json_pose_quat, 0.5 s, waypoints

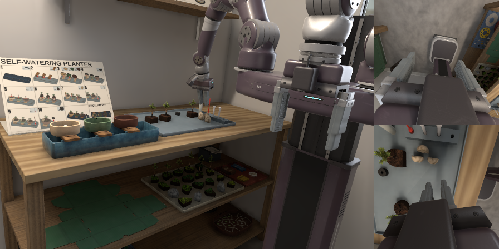R -112 -575 120, -29 -6 -96, -29 96 3, 21. L 377 167 252, 0 0 -100, 0 -100 0, 94. Base. Camera 850 383 380, -65 -71 -27, -76 65 10
{"right": {"position": [-0.112, -0.575, 0.120], "rotation": [0.150, 0.147, -0.978, 0.006], "gripper": 0.021}, "left": {"position": [0.377, 0.167, 0.252], "rotation": [0.000, -1.000, 0.000, 0.000], "gripper": 0.094}, "base": [0.000, 0.000, 0.000]}

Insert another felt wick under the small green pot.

{"right": {"position": [-0.245, -0.586, 0.116], "rotation": [0.191, 0.001, -0.982, 0.000]}, "left": {"rotation": [0.001, -1.000, 0.000, 0.000]}}
